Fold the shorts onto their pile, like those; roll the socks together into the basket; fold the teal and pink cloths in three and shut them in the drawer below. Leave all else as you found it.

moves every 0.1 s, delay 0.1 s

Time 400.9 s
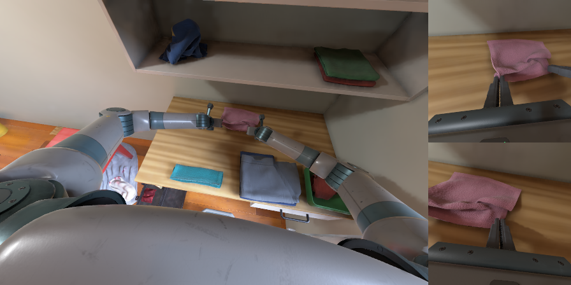C558 R565694397504574567599504489004e614621288 L510685402538574556592476469004e411604335 E510558

R488483492495507510500 L488487495491493493500
R486477491495508511500 L486484494491492493500
R484474490495508512500 L484482493491492493500e483486501
R483472489495508512500 L483481492491492493500
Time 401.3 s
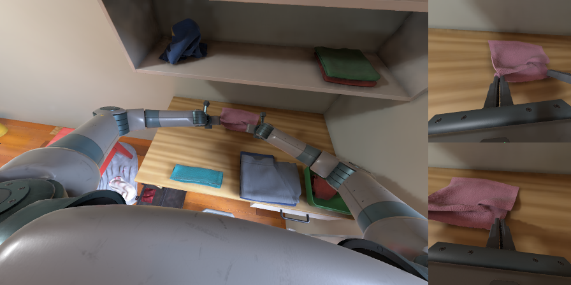C558 R562690394501577563598513482004e615620288 L507682401540576552592467478004e406602334 E510558

R482472489495508511500 L482480492491492493500
R481471489494508511500 L481480491491492493500
R480472489494508511500e498495507 L480480492491492493500
R479472489494508512500e498495507 L479479492490492493500
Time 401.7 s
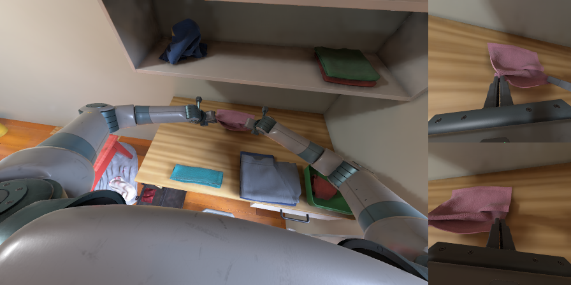C558 R556681391496581558593525472004e615619289 L500676399541578548590458491004e399597333 E510558

R478474488494510514500e497498506 L478479491489491492500
R477474488493511516500 L476479490487489491500
R474474487493512517500 L474479489486488490500
R472473487492512518500 L473478489486488490500
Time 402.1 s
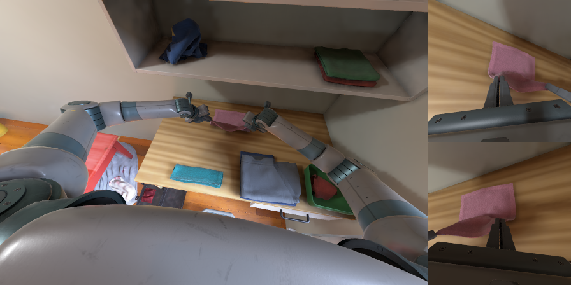C558 R548671387489584553584536459004e615618290 L493668396544579542586449507004e390592331 E510558

R470474486492513518500 L471478488486488490500
R469474487492513518500 L470477488486488489500e471481486
R469475486492513517500 L469477487486487489500
R470475486492513517500 L469476487486487489500
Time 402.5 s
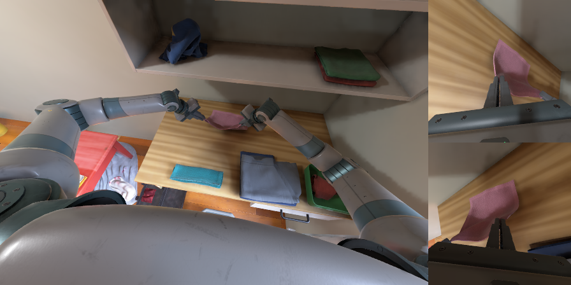C558 R537661382477586546565549442004e610620291 L481660392549580535575441531004e377585324 E510558

R472476486492513518500 L471476487485488490500
R473475487492512518500 L473477487485488489500
R476477487492512518500 L476478488486488489500
R479478487492512518500 L479479488486488489500
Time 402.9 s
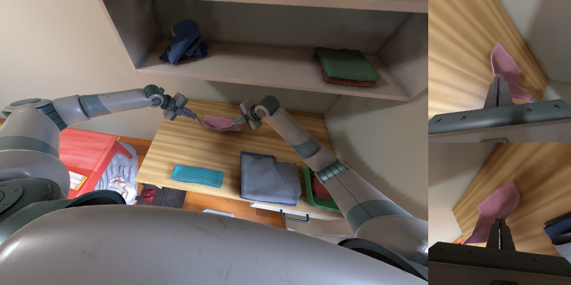C558 R527653378466584542544554428004e606623291 L471652388554579529560440552004e367580318 E510558

R483479488493512517500e493509495 L482479488486488490500
R486479488493512517500e495509494 L485480488487489491500
R488480488493512516500 L486480488487489491500
R489481488493512516500 L488481489487489491500
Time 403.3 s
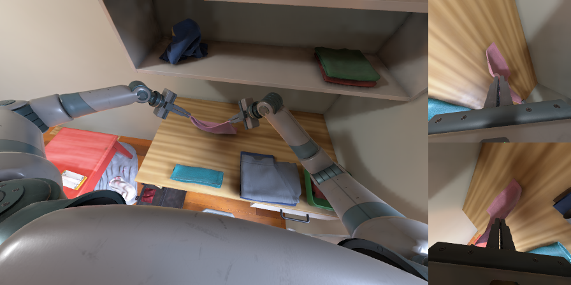C558 R521646374455580540522553418004e604627289 L465645384560576524544443569004e361576312 E510558

R489482489493511516500 L488481489487489490500
R489483490493511516500 L490483490488489490500
R491484492493511516500 L491485491488489490500
R493487492493511515500 L493487492488489491500
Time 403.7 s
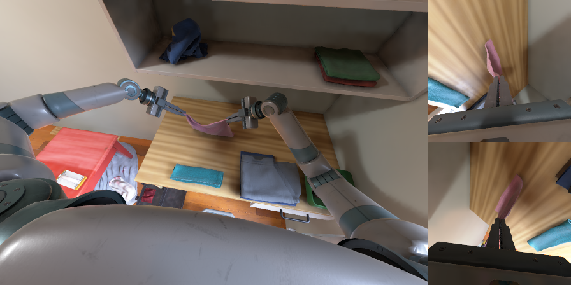C558 R517640371446574540501548412004e601631286 L460639381566572521528451582003e357573307 E510558

R496491495496508511500 L496491494491493494500
R499496497
hold
hold
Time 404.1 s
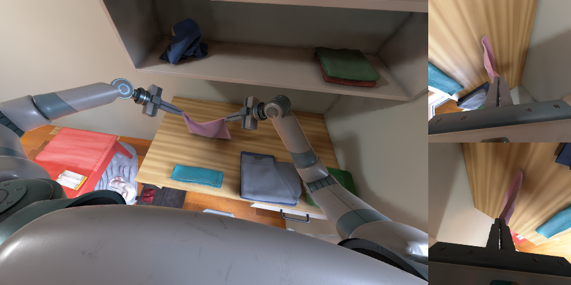C558 R515637369441569542488543411004e599633283 L459637379569570520518457589003e355573305 E510558

hold
hold
R501499498 L502499498
L503499498
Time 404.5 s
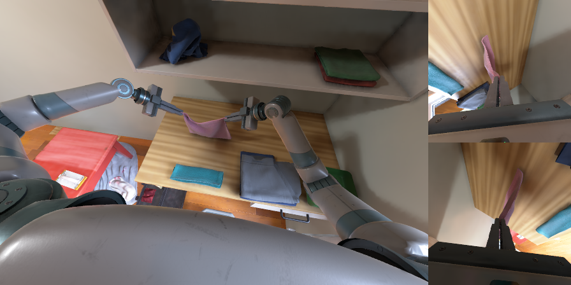C558 R515637369441569542488543411004e599633283 L459637379569570520518457589003e355573305 E510558

hold
hold
hold
hold
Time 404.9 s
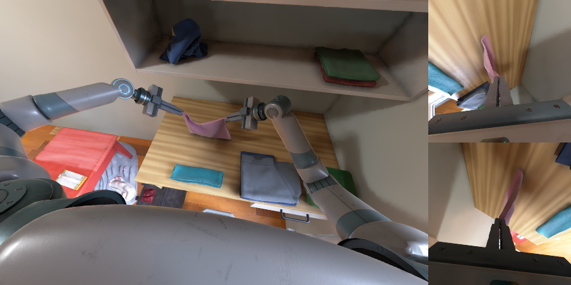C558 R515637369441569542488543411004e599633283 L459637379569570520518457589003e355573305 E510558

R502501495499500500500 L500501495
R504504491 L500504491499500500500
R506507486498500501500 L499508487
R508509484 L499509485498500500500
R508510483498500501500 L499511484
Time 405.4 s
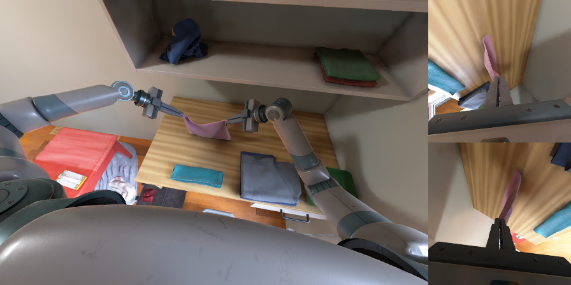C558 R516639366441570540488542410004e600634281 L459639377569570519518458589003e355573304 E510558

R507512482498500501500 L499512483498500499500
R505512482 L499513482
R504513482498500501500 L498514482498500500500
R502515481498500501500 L498515481498500500500e497500495
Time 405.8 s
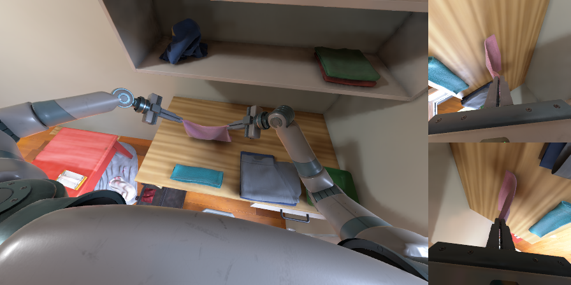C558 R519644360440570539488540409004e603637273 L458644370569570518518460590003e353574301 E510558

R500516480497500501500 L498516481497500500500
R499519480497500501500 L498518480497500500500
R498520480496500501500 L498520480497500500500
R498522479496500501500 L497522479497500501500
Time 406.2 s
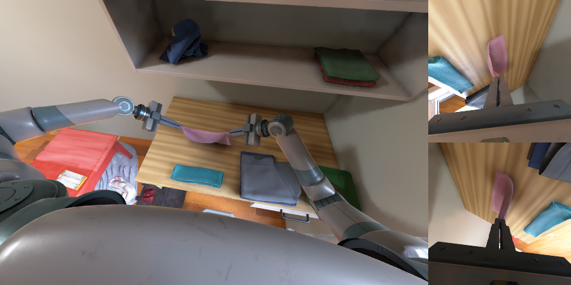C558 R518650355440571537487537408004e604639269 L457650365569570515517463591003e352574300 E510558

R498523478497500501500 L497523478497500501500
R498524477497500501500e503507478 L497524477496500501500
R498525476497500501500e503507478 L498524477497500500500
R498524477497500501500e502506479 L498523477497500500500
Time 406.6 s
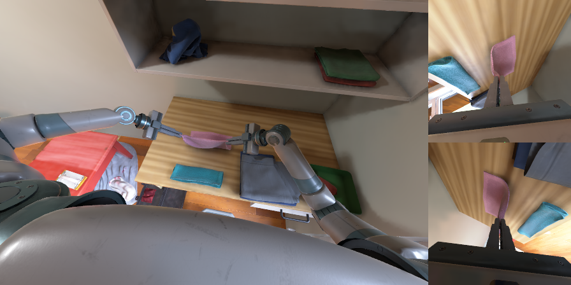C558 R518658347439571534487533407004e604642261 L456658358569571513518467593003e351576297 E510558

R497523477497500501500e500507479 L497523477497501500500
R497522478496500501500 L497521478496501500500
R497520478496500501500 L497520478496500500500
R498518479496500501500 L497518479497500501500
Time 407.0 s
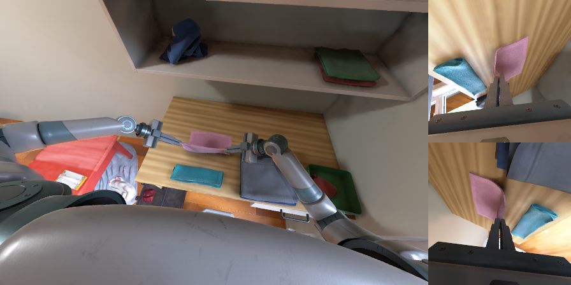C558 R516667339438572531487529405004e605645252 L455667350569572509518471594003e351579295 E510558

R498516480497500501500 L497516480497500501500
R498513480497500501500 L498513481
R497511481 L498511481497500500500
R497510481498500501500 L498509481
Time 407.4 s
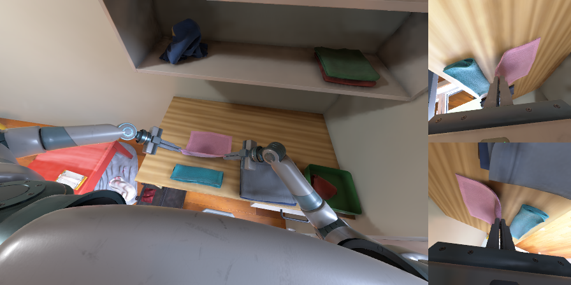C558 R515672333437572528486526404004e605646248 L454672344569572507518473595003e351580294 E510558

R498509482498500501500 L497508482498500501500
R498508483 L498507483498500501500
R499506486498500500500 L498506486
L500503491
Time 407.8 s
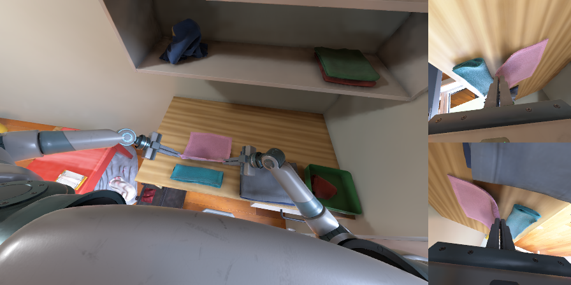C558 R514675327437573527486524404004e605647242 L453675338568573505518476595003e350580292 E510558

R500501496
L501499498
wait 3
L501499500499500500500
R502499504497500501500 L502499505497500501500
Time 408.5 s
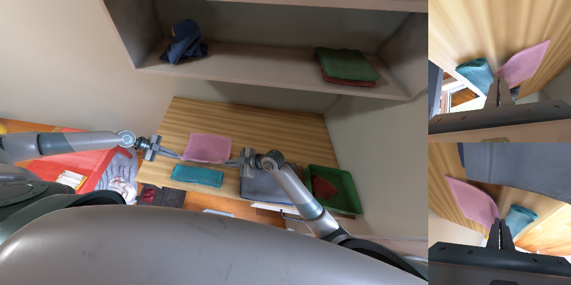C558 R514676326437573526486523404004e605647241 L453676337568573505518477595003e349580291 E510558

R504500511495500500500 L504500511495500501500
R506500518492500500500 L506500518493500502500
R506501522492500500500 L506501522492501502500
R506500523492501500500 L506500523492501503500
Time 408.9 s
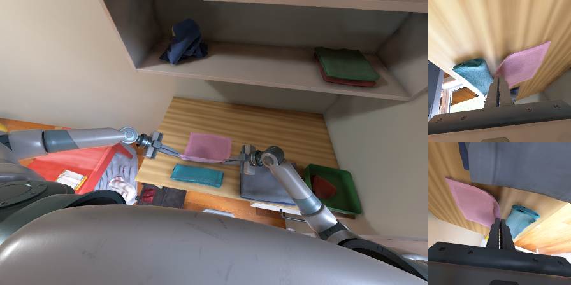C558 R515676330437574523486518403004e604647246 L453676340568574501519482597003e352582294 E510558

R506500522493501500500 L506500521493500503500e516506523
R506501519493501499500 L506501519494500503500
R506504517494500499500 L505504517494500502500
R505507517494500500500 L504507517495500502500
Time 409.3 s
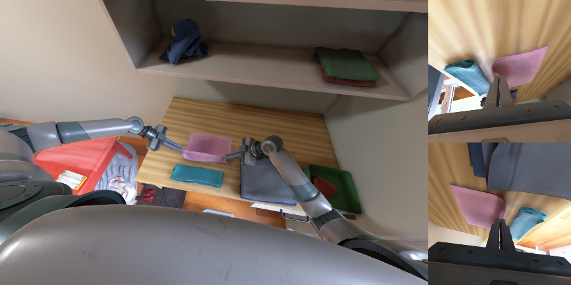C558 R516677337437576516486509401004e603645255 L455677348566575494520491598003e357584301 E510558

R504510517494500500500 L505510516495500501500
R504513516494500500500 L504513516495500502500
R505515515494500500500 L505515515495500502500
R505517514494500500500 L504516515495500502500
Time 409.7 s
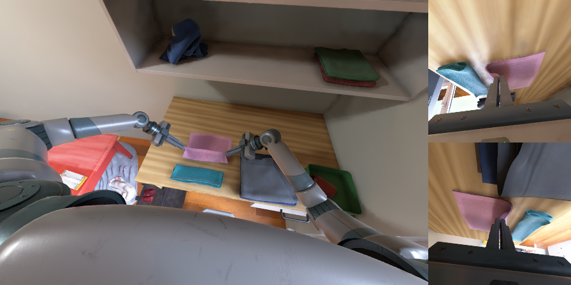C558 R518681344437577510486501401004e600643264 L457681354564576488520499598003e364590308 E510558

R504517513494500500500 L504517513495500502500
R504516512495501500500 L503517512494500502500
R504515511495501500500 L503516511495500502500
R503513510495500500500 L503513510495499502500
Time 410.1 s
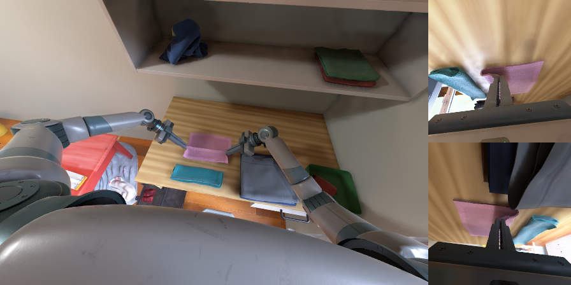C558 R519686348437578505486495401004e597642268 L458687359563576483520505598003e369593312 E510558

R503511508494500500500 L503510508495499502500
L502506505
hold
R501500499
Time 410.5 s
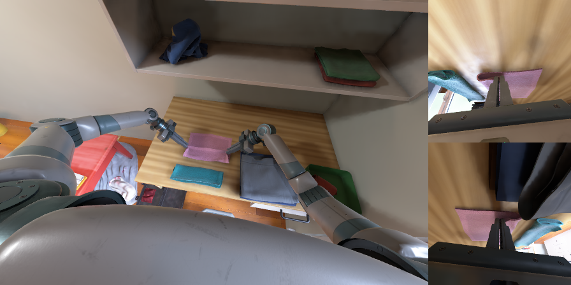C558 R520691352437578500486488402004e595641273 L459691362562576479519512597003e375597316 E510558

hold
hold
hold
hold
